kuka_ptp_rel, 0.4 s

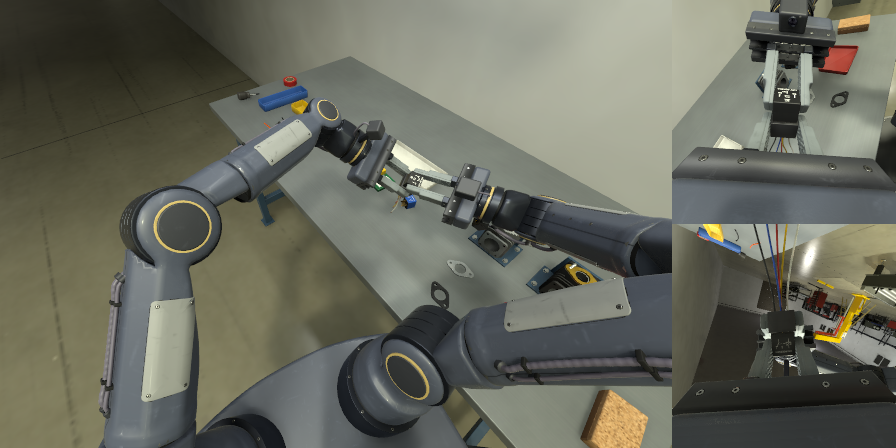R joints -14 -19 -73 125 61 72 -156, 324 -360 235, 84 54 -9, -52 75 -39, 27. L joints -39 69 24 47 22 70 69, 347 -358 209, -53 -65 -54, -53 75 -40, 32. Torso joints 442. Camera 38 -36 627, 54 -27 -80, -45 -89 0

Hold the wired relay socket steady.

R: PTP_REL {A1 -0.82, A2 0.53, A3 -0.96, A4 -0.22, A5 0.23, A6 0.19, A7 -0.30}
R: GRIP(54.0)
L: PTP_REL {A1 -0.05, A2 -0.21, A3 0.02, A4 0.11, A5 0.02, A6 0.02, A7 0.13}
L: GRIP(0.0)
